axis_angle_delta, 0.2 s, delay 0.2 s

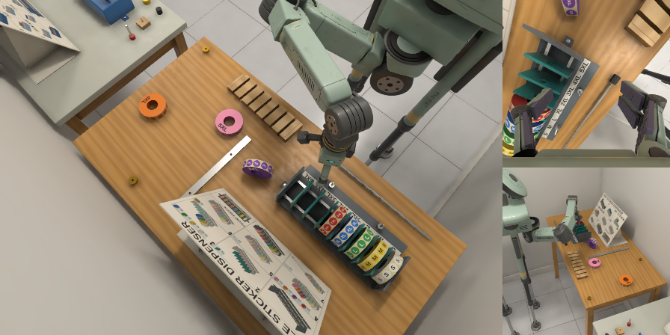R 556 33 131, 0 0 -100, -87 -50 0, 106. Base. Camera 881 112 904, -22 -26 -94, -70 72 -3

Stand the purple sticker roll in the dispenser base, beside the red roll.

position: 0.0 0.0 0.0; rotation: 0.87 0.49 0.05 0.1
base: 5.2 -6.2 0.0
